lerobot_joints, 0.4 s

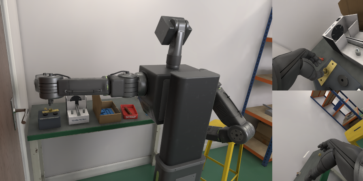R joints -57 15 -7 128 63 43 35, 289 -261 90, 96 28 5, 28 -96 4, 81, tips 13 -10 103, 18 89 104, 3 90 105, -11 90 102, -24 88 86. L joints 85 84 -96 83 98 -42 -12, 511 520 132, 0 0 -100, -99 13 0, 19, tips 12 -24 104, 20 -55 105, 6 -56 106, -8 -34 55, -18 -33 50. Torso joints 717. Base. Camera -691 529 653, 85 -40 -34, -40 -91 8
{"right_j1.pos": -56.5, "right_j2.pos": 15.3, "right_j3.pos": -6.8, "right_j4.pos": 128.2, "right_j5.pos": 63.4, "right_j6.pos": 42.9, "right_j7.pos": 34.7, "right_grip.pos": 100, "right_thumb_x.pos": 12.6, "right_thumb_y.pos": -10.4, "right_thumb_z.pos": 103.3, "right_index_x.pos": 17.7, "right_index_y.pos": 89.0, "right_index_z.pos": 104.3, "right_middle_x.pos": 3.3, "right_middle_y.pos": 89.7, "right_middle_z.pos": 105.3, "right_ring_x.pos": -10.5, "right_ring_y.pos": 89.9, "right_ring_z.pos": 102.2, "right_little_x.pos": -23.6, "right_little_y.pos": 87.9, "right_little_z.pos": 85.7, "left_j1.pos": 84.7, "left_j2.pos": 83.9, "left_j3.pos": -96.4, "left_j4.pos": 83.4, "left_j5.pos": 98.2, "left_j6.pos": -41.9, "left_j7.pos": -12.2, "left_grip.pos": 24, "left_thumb_x.pos": 12.2, "left_thumb_y.pos": -23.6, "left_thumb_z.pos": 104.5, "left_index_x.pos": 20.3, "left_index_y.pos": -55.1, "left_index_z.pos": 105.3, "left_middle_x.pos": 5.7, "left_middle_y.pos": -55.6, "left_middle_z.pos": 105.6, "left_ring_x.pos": -8.2, "left_ring_y.pos": -33.8, "left_ring_z.pos": 55.3, "left_little_x.pos": -17.6, "left_little_y.pos": -32.5, "left_little_z.pos": 49.8, "t1.pos": 717.2, "forward.pos": 0.0, "left.pos": 0.0, "turn_left.pos": 0.0}

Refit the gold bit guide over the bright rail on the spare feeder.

{"right_j1.pos": -56.5, "right_j2.pos": 15.3, "right_j3.pos": -6.8, "right_j4.pos": 128.2, "right_j5.pos": 63.4, "right_j6.pos": 42.9, "right_j7.pos": 34.7, "right_grip.pos": 100, "right_thumb_x.pos": 12.5, "right_thumb_y.pos": -10.3, "right_thumb_z.pos": 103.3, "right_index_x.pos": 17.8, "right_index_y.pos": 89.0, "right_index_z.pos": 104.3, "right_middle_x.pos": 3.3, "right_middle_y.pos": 89.6, "right_middle_z.pos": 105.3, "right_ring_x.pos": -10.6, "right_ring_y.pos": 89.9, "right_ring_z.pos": 102.2, "right_little_x.pos": -23.6, "right_little_y.pos": 87.8, "right_little_z.pos": 85.8, "left_j1.pos": 83.5, "left_j2.pos": 83.5, "left_j3.pos": -97.0, "left_j4.pos": 83.0, "left_j5.pos": 98.6, "left_j6.pos": -40.2, "left_j7.pos": -12.8, "left_grip.pos": 30, "left_thumb_x.pos": 12.2, "left_thumb_y.pos": -18.5, "left_thumb_z.pos": 104.5, "left_index_x.pos": 20.3, "left_index_y.pos": -60.1, "left_index_z.pos": 105.3, "left_middle_x.pos": 5.7, "left_middle_y.pos": -60.6, "left_middle_z.pos": 105.6, "left_ring_x.pos": -8.2, "left_ring_y.pos": -33.7, "left_ring_z.pos": 54.9, "left_little_x.pos": -18.2, "left_little_y.pos": -32.6, "left_little_z.pos": 49.2, "t1.pos": 717.1, "forward.pos": 0.0, "left.pos": -0.1, "turn_left.pos": 0.0}
